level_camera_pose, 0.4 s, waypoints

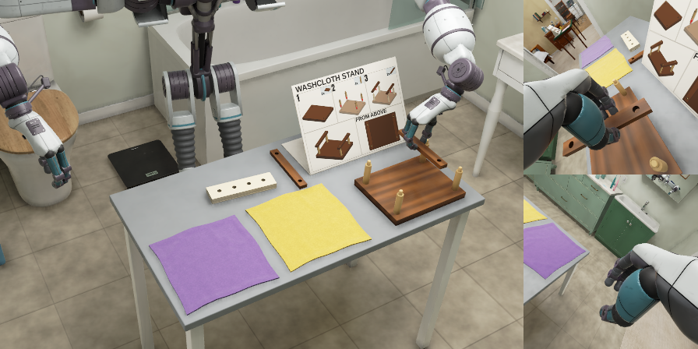R -504 1102 1311, 1 100 1, 66 0 -75, 40, tips 21 28 153, 34 88 155, 9 89 154. L 522 1259 1690, -1 100 0, 87 1 49, 23, tips 21 -34 153, 34 -77 155, 9 -78 154. Base. Camera 2221, 2 64 77, 100 -2 0
R374775578501600501566500425040t500500500i500500500m500500500 L631815673499600500587501549023t500500500i500500500m500500500 B500500500

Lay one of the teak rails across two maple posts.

R374776578i500500499m501500500 L649817677500600500587500549008t502483495i499510497m500507497
